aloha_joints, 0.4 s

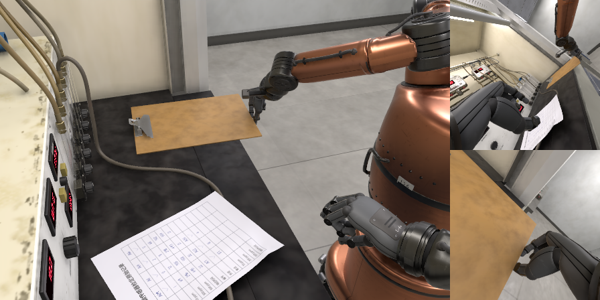R joints -53 94 -80 106 50 38 68, 484 -238 -1, 14 -1 -99, -7 -100 1, 8, tips 12 25 105, 13 54 105, 5 37 62, -8 34 55. L joints 48 48 27 73 -138 -67 63, 558 298 147, 28 -55 -79, -37 69 -62, 19, tips 13 -18 104, 12 -61 105, 5 -36 63, -9 -33 56. Torso joints 132. Camera 834 647 597, -23 -77 -60, -96 29 0
[0.844, 0.843, 0.464, 1.268, -2.404, -1.164, 1.092, 0.23, 0.013, -0.018, 0.104, 0.012, -0.061, 0.105, 0.005, -0.036, 0.063, -0.009, -0.033, 0.056, -0.931, 1.641, -1.403, 1.855, 0.879, 0.659, 1.184, 0.10, 0.012, 0.025, 0.105, 0.013, 0.054, 0.105, 0.005, 0.037, 0.062, -0.008, 0.034, 0.055, 0.132]

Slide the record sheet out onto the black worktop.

[0.844, 0.843, 0.464, 1.268, -2.404, -1.164, 1.093, 0.23, 0.013, -0.018, 0.104, 0.013, -0.062, 0.105, 0.005, -0.036, 0.063, -0.009, -0.033, 0.055, -0.835, 1.679, -1.462, 1.664, 0.858, 0.758, 1.236, 0.10, 0.013, 0.025, 0.105, 0.013, 0.054, 0.105, 0.005, 0.037, 0.062, -0.008, 0.034, 0.055, 0.132]
